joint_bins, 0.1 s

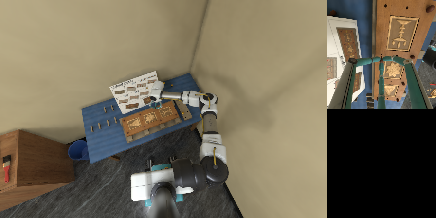R joints 75 22 -100 85 81 -68 -103, 595 -12 118, -3 12 -99, -98 19 5, 9, tips 0 -11 198, 9 6 199, -10 5 199. Torso joints 531. Base. Camera 38 -14 1234, 43 -5 -90, -13 -99 0

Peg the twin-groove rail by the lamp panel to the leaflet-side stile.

128 126 127 126 128 128 128 0 128 128 128 128 128 128 128 128 128 128 128 128 128
